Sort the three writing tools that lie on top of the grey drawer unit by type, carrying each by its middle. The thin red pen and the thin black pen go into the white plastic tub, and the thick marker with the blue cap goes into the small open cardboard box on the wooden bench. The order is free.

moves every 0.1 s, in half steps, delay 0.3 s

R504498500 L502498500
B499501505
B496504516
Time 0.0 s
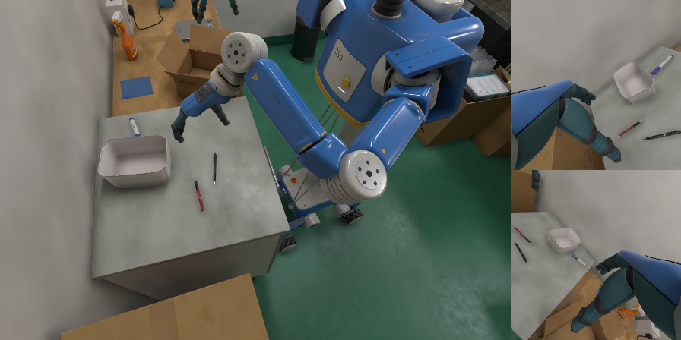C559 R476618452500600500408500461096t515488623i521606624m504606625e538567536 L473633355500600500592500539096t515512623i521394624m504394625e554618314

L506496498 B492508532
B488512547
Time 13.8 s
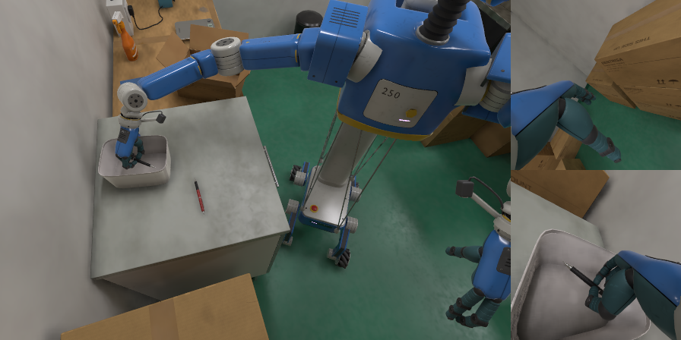C559 R408701369500600500458500409000t518535606i519555608m506544565e485644436 L598633268500600500529500596096t515512623i521394624m504394625e682618304

R504520502
R502508502
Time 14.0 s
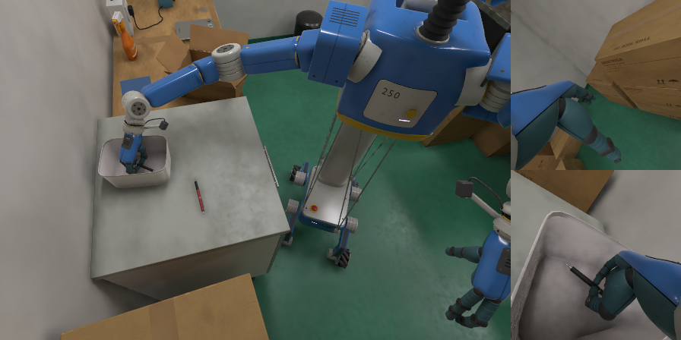C559 R409708369500600500458500409000t518535606i519555608m506544565e486647435 L598633268500600500529500596096t515512623i521394624m504394625e682618304

hold
hold
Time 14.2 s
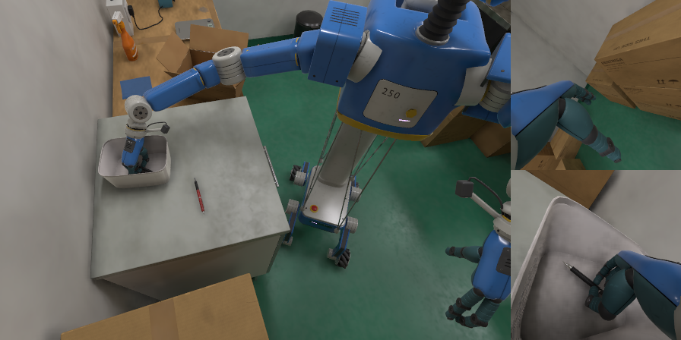C559 R409710369500600500458500409000t518535606i519555608m506544565e486649434 L598633268500600500529500596096t515512623i521394624m504394625e682618304

R504494502
hold
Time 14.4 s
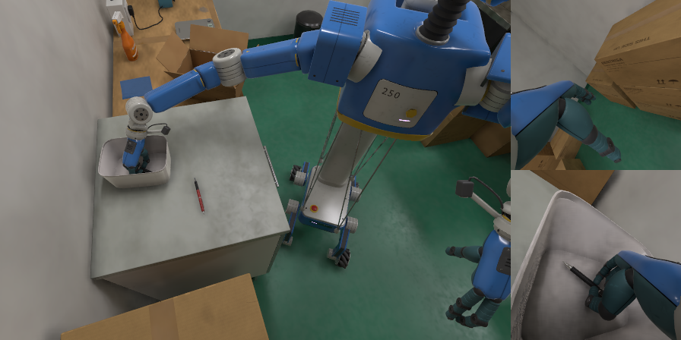C559 R409710369500600500458500409000t518535606i519555608m506544565e486649434 L598633268500600500529500596096t515512623i521394624m504394625e682618304

hold
R502494502t500502499i500497498
R502492502t500501500i500499500
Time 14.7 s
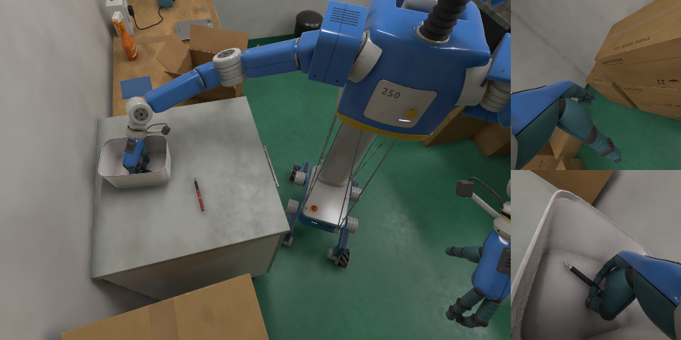C559 R409710369500600500458500409000t518535606i519555608m506544565e486649434 L598633268500600500529500596096t515512623i521394624m504394625e683618304

R502488502t500499500i500501500
R504484502t500497500i500503500
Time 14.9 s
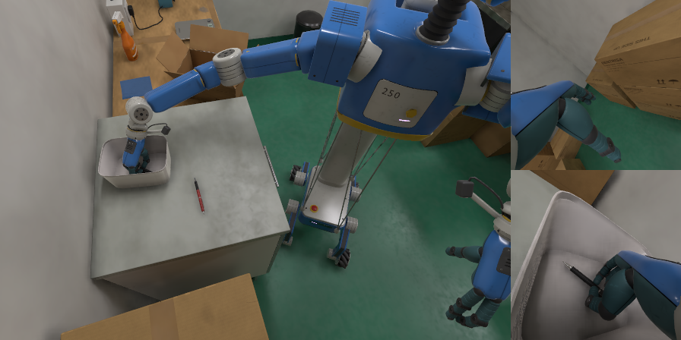C559 R409710369500600500458500409000t518535606i519555608m506544565e486649434 L598633268500600500529500596096t515512623i521394624m504394625e683618304

R504478502t500495500i500505500
R504470502t500491501i499511500m500499504
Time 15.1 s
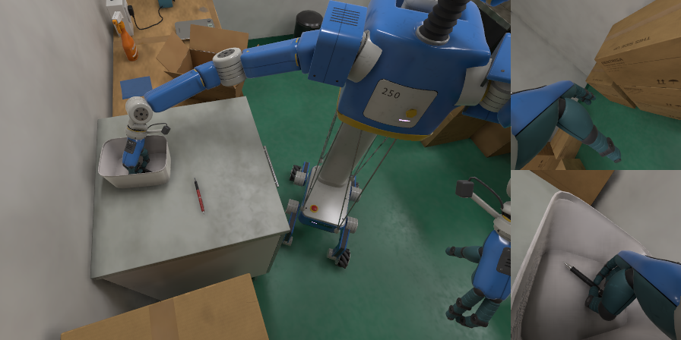C559 R409710369500600500458500409000t518534607i519555608m506544565e486649434 L598633268500600500529500596096t515512623i521394624m504394625e682618304

R504456500t500496500i499508500m500500506
R508438497500504500500m500500506e494466519
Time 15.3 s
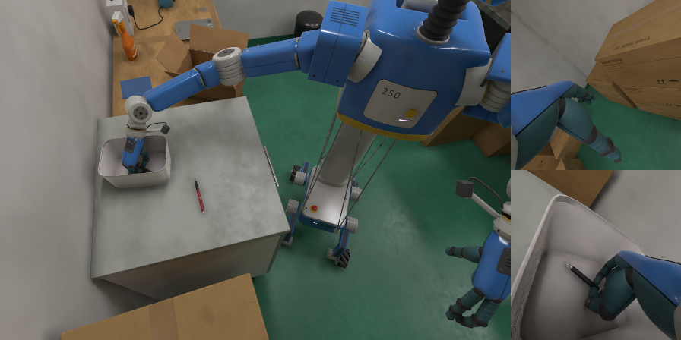C559 R409708369500600500458500409003t518533606i519557608m506544565e486648435 L598633268500600500529500596096t515512623i521394624m504394625e682618304

R525420492500514500500m500500505e498452542
R547412484500526500500e499436556
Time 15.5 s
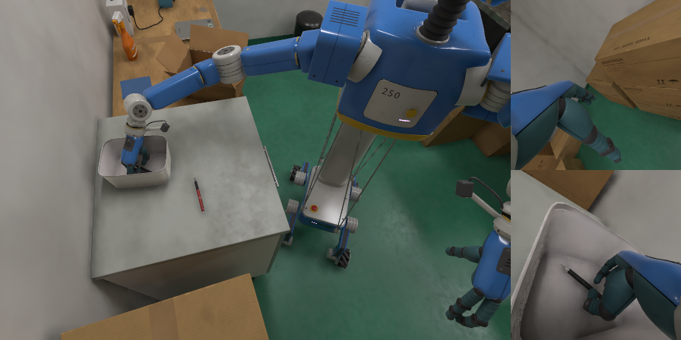C559 R409705369500600500458500409011t518527607i518564608m506544567e485646436 L598633268500600500529500596096t515512623i521394624m504394625e682618304

R570420474500532500500
R589434464498536500500m500500501
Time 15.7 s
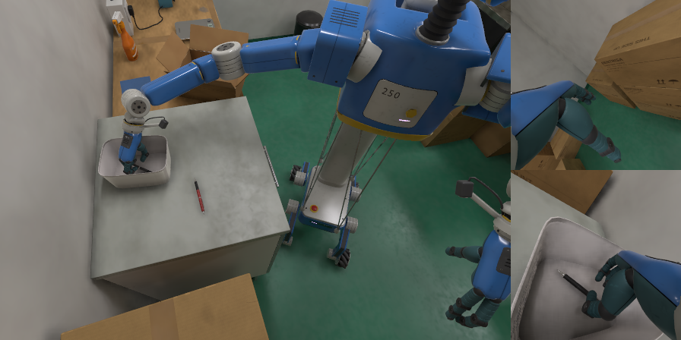C559 R409698368500600500456500410012t518527607i518566608m506544571e485641440 L598633268500600500529500596096t515512623i521394624m504394625e682618304

R599456460498538498500
R603472457498538498500
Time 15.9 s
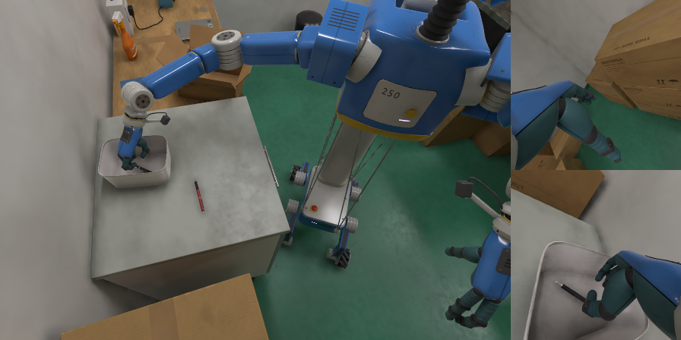C559 R417688365499600501444500417012t518528606i518566608m506544573e485633447 L598633269500600500529500596096t515512623i521394624m504394625e682618304

R605488457498538498500
R605504457500538498500
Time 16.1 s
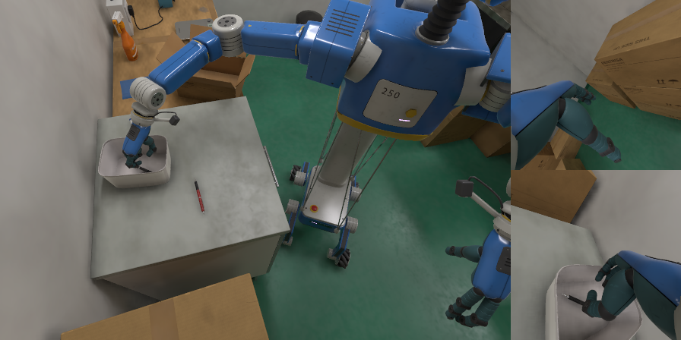C559 R427683361499600500433500425012t518528606i518566608m506544574e486627451 L599633269500600500529500596096t515512623i521394624m504394625e683618304

R599526460500538498500
R589544462500538500500
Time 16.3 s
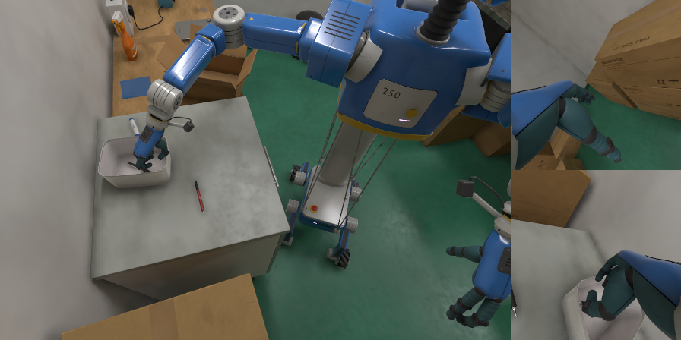C559 R438682356499600500424500435012t518528606i518566608m506544574e486624451 L599633268500600500529500596096t515512623i521394624m504394625e682618304

R570566472498536500500
R552576480498532500500
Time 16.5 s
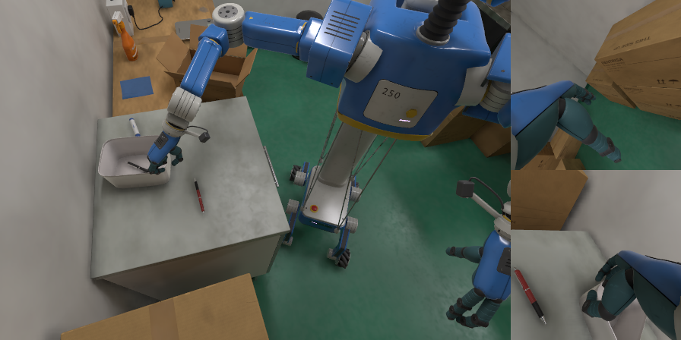C559 R449684352500600501416500446012t518528606i518566608m506544574e484625447 L599633269500600500529500596096t515512623i521394624m504394625e682618304

R533570487500520498500
R518550495500510498500
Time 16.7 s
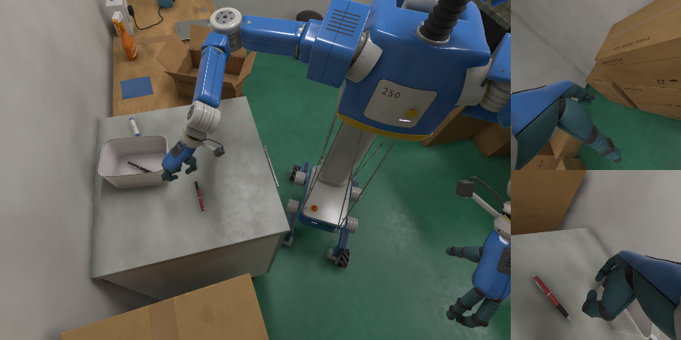C559 R455689349499600501411500455012t518528606i518566608m506544574e483630442 L599633268500600500529500596096t515512623i521394624m504394625e682618304

R506526501
hold
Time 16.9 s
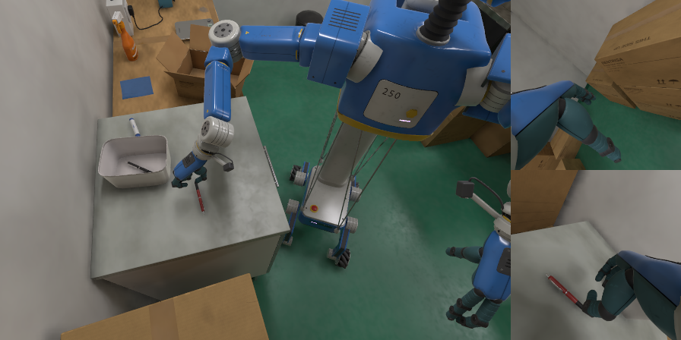C559 R460698347500600500406500465012t518528606i518566608m506544574e484638439 L598633268500600500529500596096t515512623i521394624m504394625e682618304

R502496502
hold
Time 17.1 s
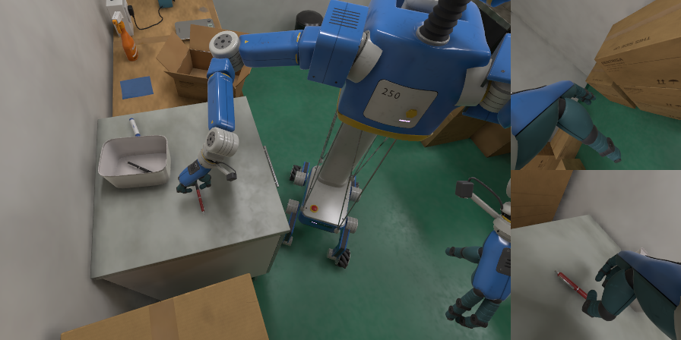C559 R461703346500600500405500468012t518528606i518566608m506544574e484641438 L598633268500600500529500596096t515512623i521394624m504394625e682618304

R502498500
R502512500
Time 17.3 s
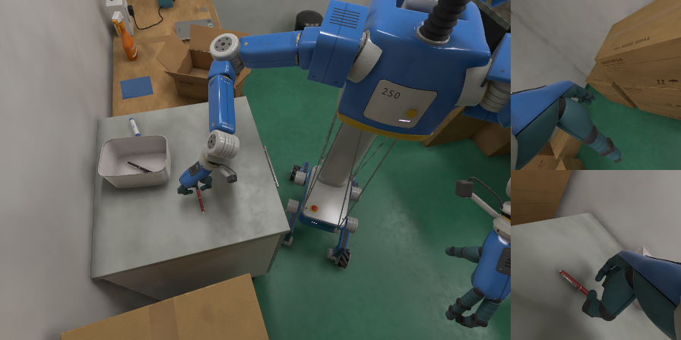C559 R461703347500600500405500468012t518528606i518566608m506544574e484641438 L598633269500600500529500596096t515512623i521394624m504394625e682618304

R502528502
R502534502
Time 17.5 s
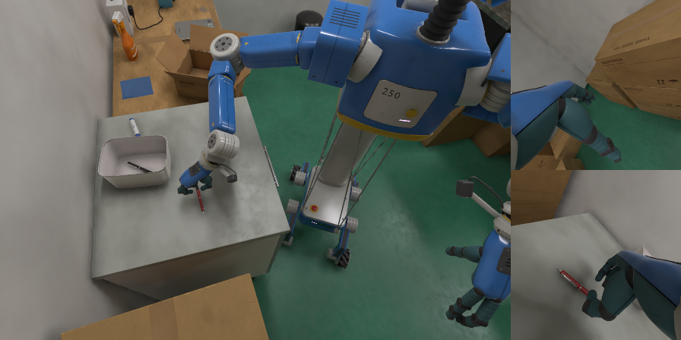C559 R461703346500600500405500467012t518528606i518566608m506544574e484641438 L598633268500600500529500596096t515512623i521394624m504394625e682618304

R502528502
R502518502
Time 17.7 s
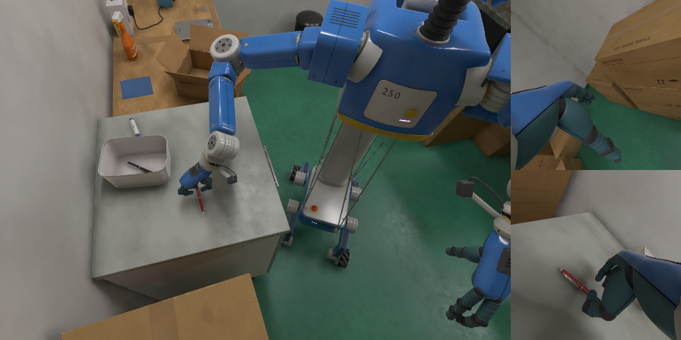C559 R461706346500600500405500467012t518528606i518566608m506544574e485643438 L599633268500600500529500596096t515512623i521394624m504394625e682618304

R502510502
hold
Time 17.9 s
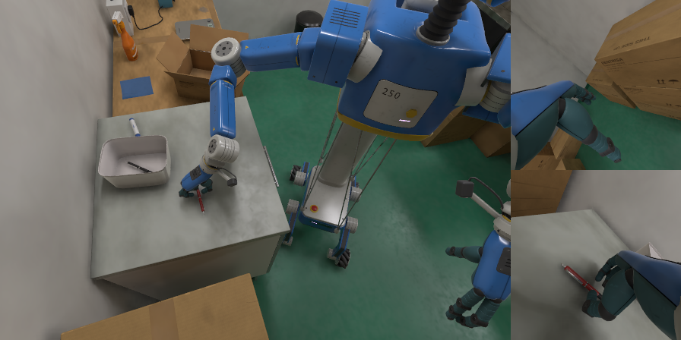C559 R461710346501600500405501467012t518528606i518566608m506544574e485645438 L598633268500600500529500596096t515512623i521394624m504394625e682618304

hold
Rt500505500i500495500
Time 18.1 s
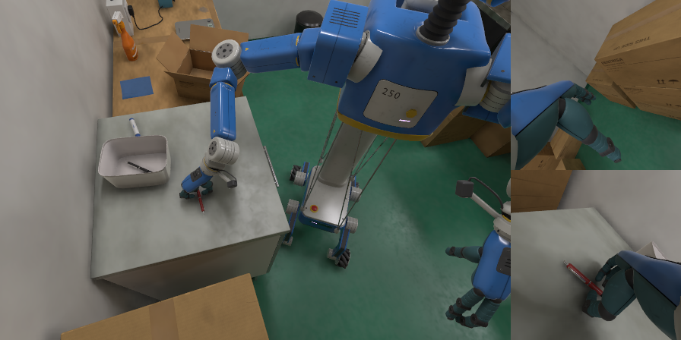C559 R460711346500600500405500467012t518528606i518566608m506544574e486646438 L598633268500600500529500596096t515512623i521394624m504394625e682618304

R502498502
Ri500495500
Rt500502500i501496501
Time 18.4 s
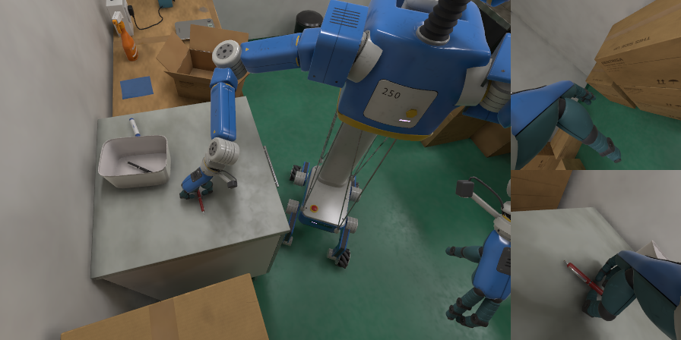C559 R460711346500600500405500467012t518528606i518566607m506544574e486646438 L599633269500600500529500596096t515512623i521394624m504394625e682618304

Ri501496501
Rt500502500i501495500
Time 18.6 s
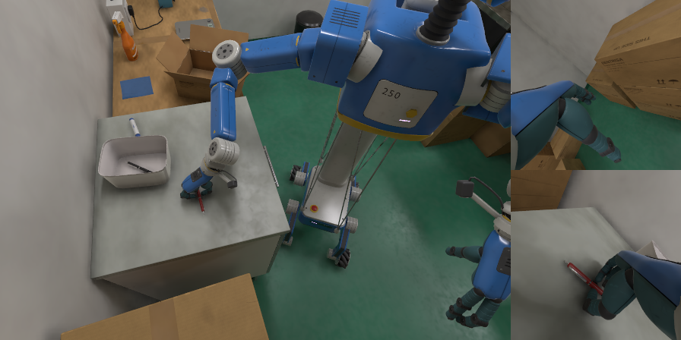C559 R460711346500600500405500467006t518532606i518562607m506544574e486646438 L599633268500600500529500596096t515512623i521394624m504394625e682618304

Rt500503500i500495500
Rt500503500i500495500
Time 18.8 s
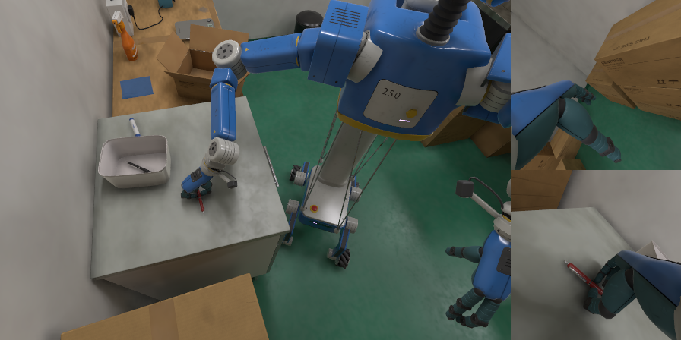C559 R460711346500600500405500467004t518533607i518560608m506544574e486646438 L599633268500600500529500596096t515512623i521394624m504394625e682618304

Rt500500499i500499499
Rt500502498i500498498m500500498
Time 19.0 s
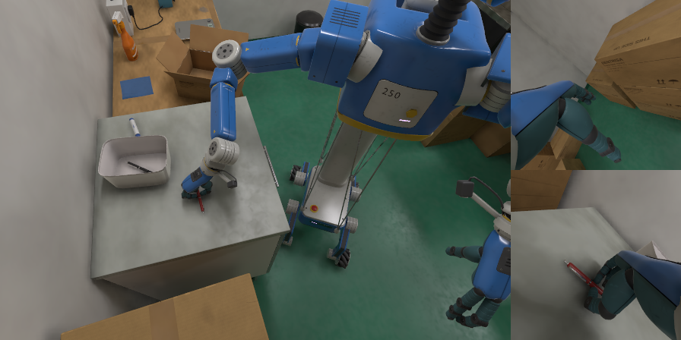C559 R460711346500600500405500467001t518534607i519556608m506544574e486646438 L599633269500600500529500596096t515512623i521394624m504394625e682618304

Rm500500497
Rt501504498i501497499m500500497
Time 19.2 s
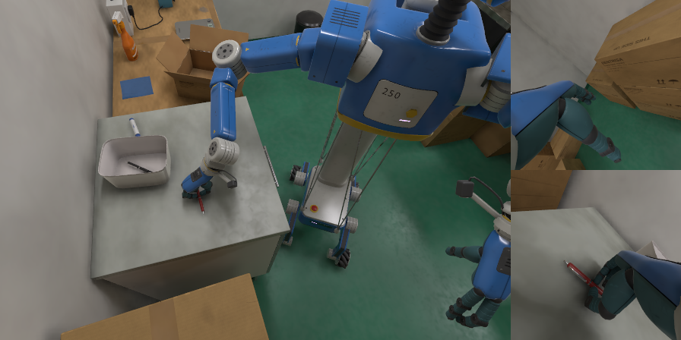C559 R460711346500600500405500467000t518534607i519555608m506544574e486646438 L599633268500600500529500596096t515512623i521394624m504394625e682618304

Rm500500497
Rm500500497
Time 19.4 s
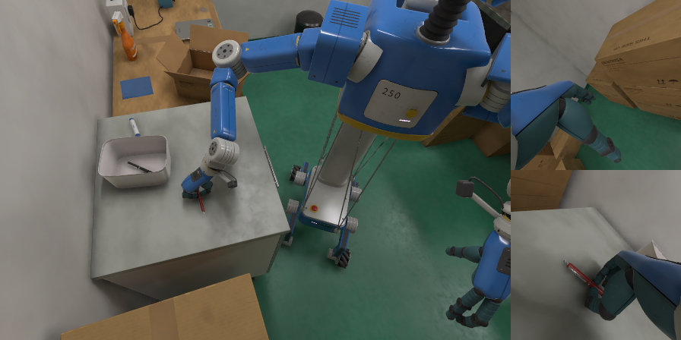C559 R460711346500600500405500467000t517534606i519555607m506544573e486646438 L599633268500600500529500596096t515512623i521394624m504394625e682618304

Rt500503499i500497499m500500497
Rm500500497
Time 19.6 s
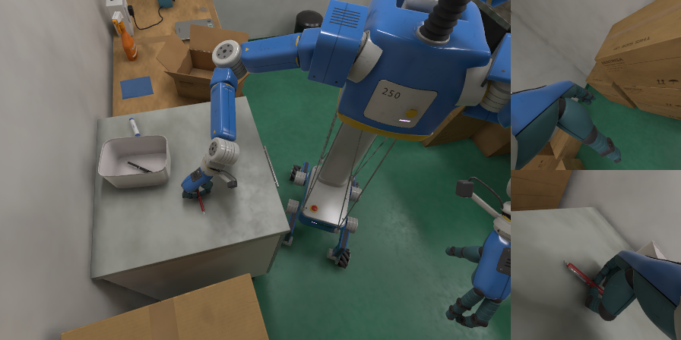C559 R460712346500600500405500467000t518535606i519555607m507544571e486646438 L598633268500600500529500596096t515512623i521394624m504394625e682618304

R502490502
R502482502m500500497
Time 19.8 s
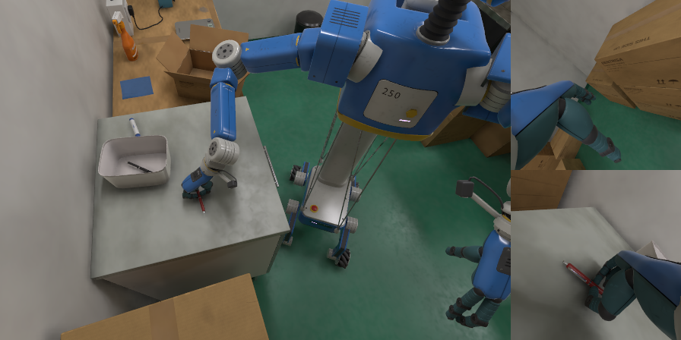C559 R460711346500600500405500467000t518535606i519555607m507544569e486646438 L598633269500600500529500596096t515512623i521394624m504394625e682618304

R502470502
R502460502
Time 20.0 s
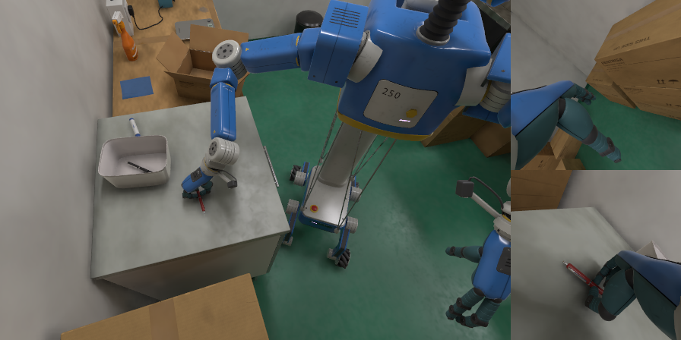C559 R461711346500600500405500467000t518535606i519555607m507544567e486646438 L598633268500600500529500596096t515512623i521394624m504394625e682618304

R500442502500498502500
R496424504500494500500
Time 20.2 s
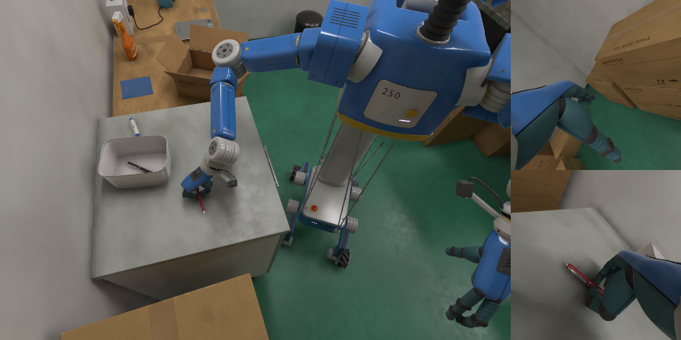C559 R461710346501600500405501467000t518535606i519555608m507544565e485645438 L598633268500600500529500596096t515512623i521394624m504394625e682618304

R477412512500480500500
R456412522500468500500
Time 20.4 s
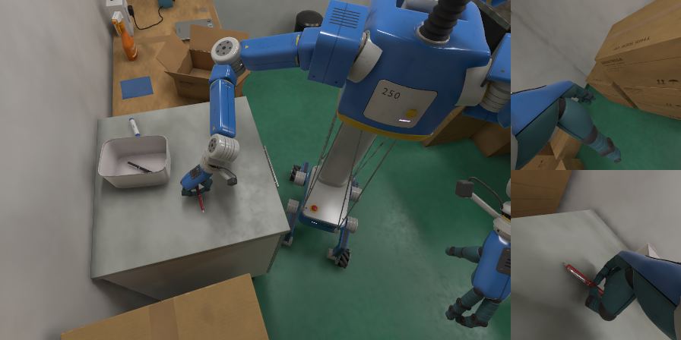C559 R461705347500600500405500467000t518535606i519555608m507544565e485642439 L598633268500600500529500596096t515512623i521394624m504394625e682618304

R432426532500460500500
R419444537500456500500
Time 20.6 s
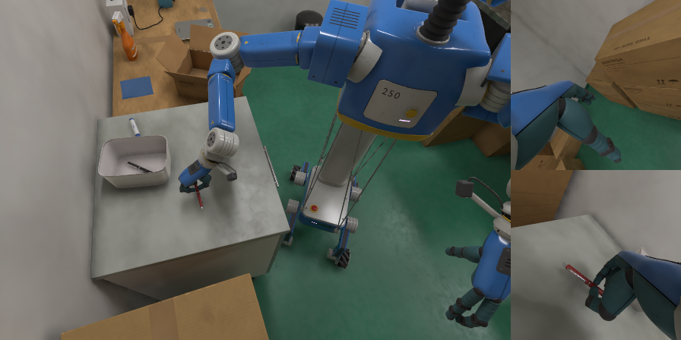C559 R459697347500600500407500464000t518535606i519555608m507544565e484634441 L598633268500600500529500596096t515512623i521394624m504394625e682618304

R407462542500456500500
R401474544500456500500
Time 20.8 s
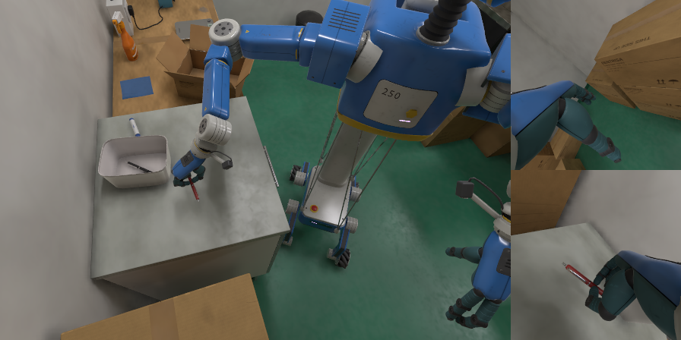C559 R454688349500600500412500452000t518535606i519555608m507544565e484625446 L598633268500600500529500596096t515512623i521394624m504394625e682618304

R399486544498456500500
R399492544500456502500
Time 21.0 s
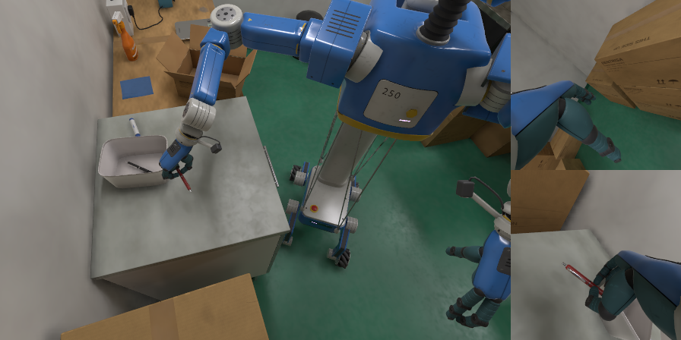C559 R442683355500600500424501435000t518535606i519555608m507544565e485622450 L599633269500600500529500596096t515512623i521394624m504394625e682618304

R403496544500458502500
R411498542500462502500
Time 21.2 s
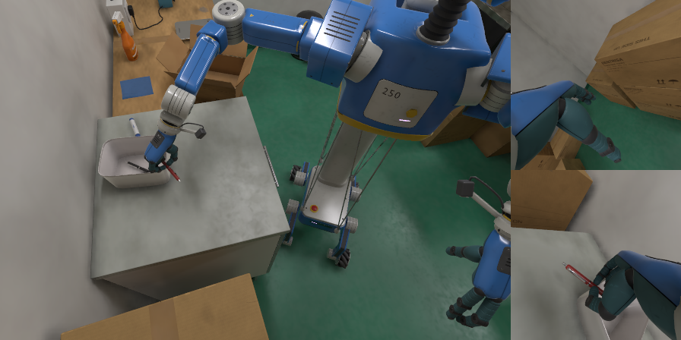C559 R430681359501600500435500424000t518535606i519555608m507544565e485623451 L599633269500600500529500596096t515512623i521394624m504394625e682618304

R434500532500474502500
R456498522500486502500
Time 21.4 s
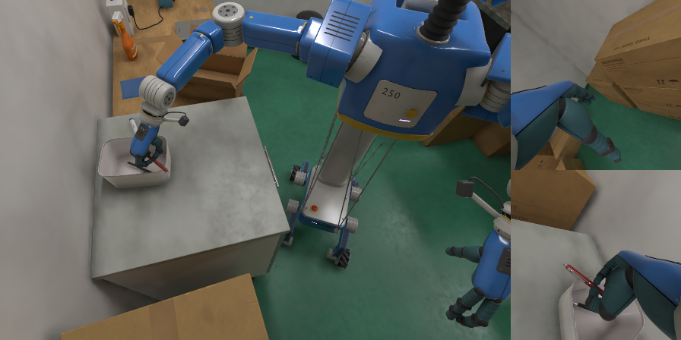C559 R422681363500600500444500417000t518535606i519555608m507544565e485627448 L598633269500600500529500596096t515512623i521394624m504394625e682618304

R481496514
hold
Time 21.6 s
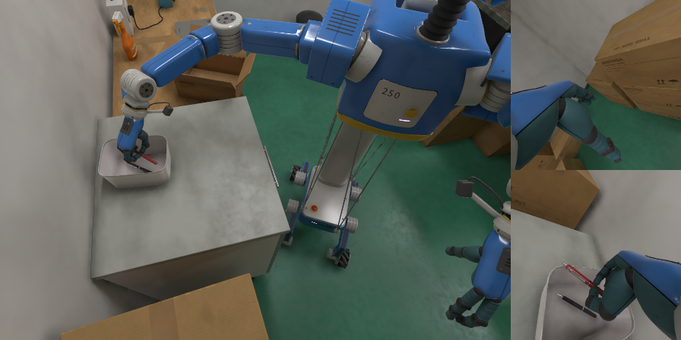C559 R413681367501600499455500411000t518535606i519555608m507544565e483631443 L598633269500600500529500596096t515512623i521394624m504394625e682618304

Ri501496498m500501500
hold
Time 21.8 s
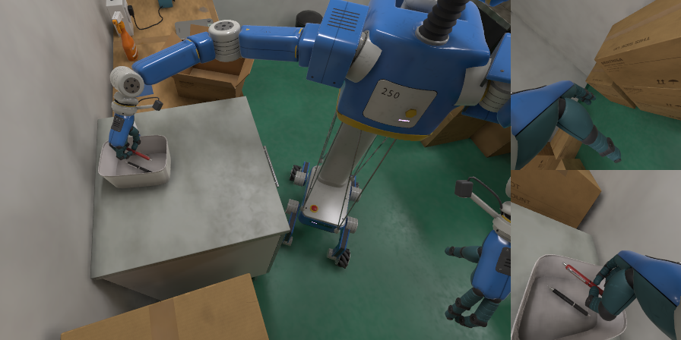C559 R409682369500600499459500409000t518535606i519555608m507544565e483632440 L598633268500600500529500596096t515512623i521394624m504394625e682618304

R502500502
R502516500
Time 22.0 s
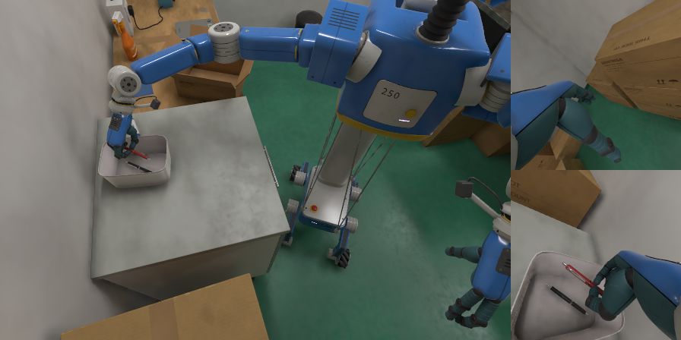C559 R409681369500600500458500409000t518535606i519555608m507544565e483632441 L599633268500600500529500596096t515512623i521394624m504394625e683618304

R502536500
R502566502
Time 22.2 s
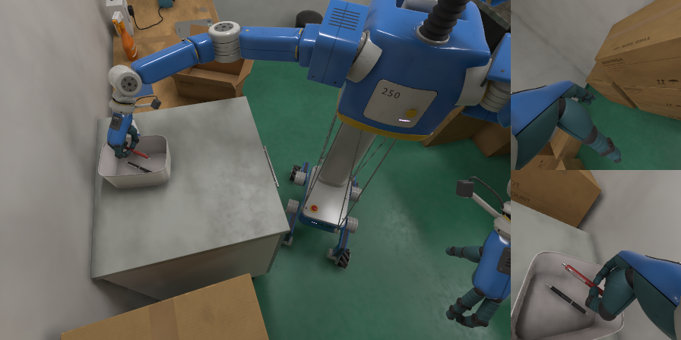C559 R409681369500600500458500409000t518535606i519555608m507545565e483632440 L599633269500600500529500596096t515512623i521394624m504394625e683618304

R502584502
R504584502
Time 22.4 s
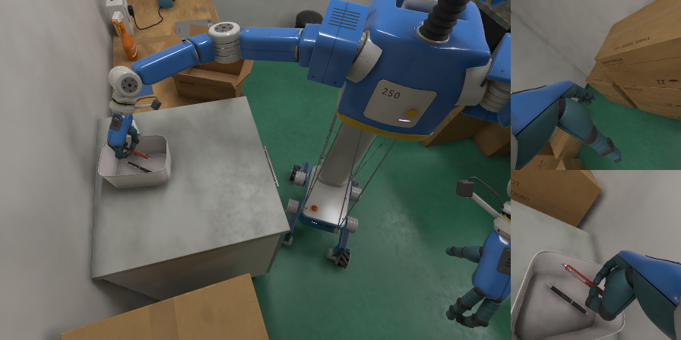C559 R409684369500600500458500409000t518535606i519555608m507545565e483634440 L599633268500600500529500596096t515512623i521394624m504394625e683618304

R504570500
R504550502
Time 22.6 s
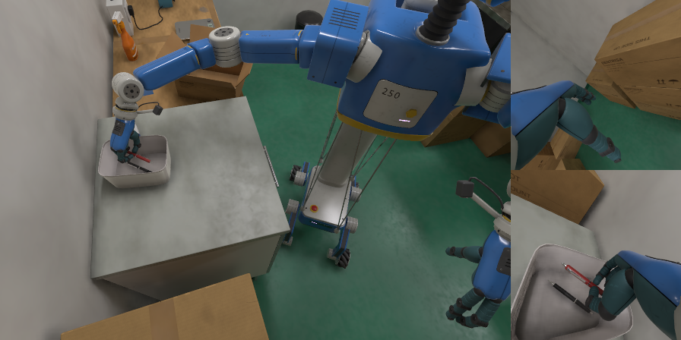C559 R409692369500600500458500409000t518535606i519555608m507545565e484639438 L599633268500600500529500596096t515512623i521394624m504394625e682618304

R502530502
R502512502
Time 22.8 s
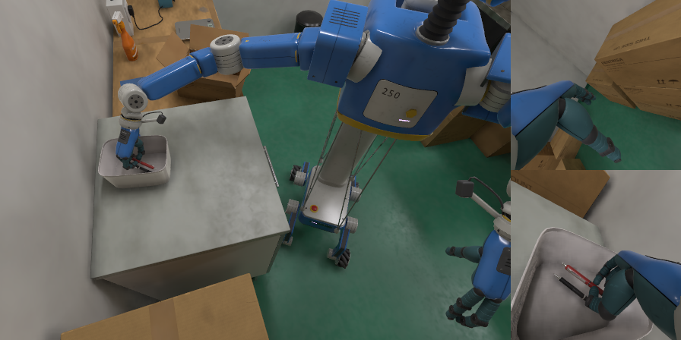C559 R409701369500600500458500409000t518535606i519555608m507545565e485644436 L598633268500600500529500596096t515512623i521394624m504394625e682618304

R504500502
hold
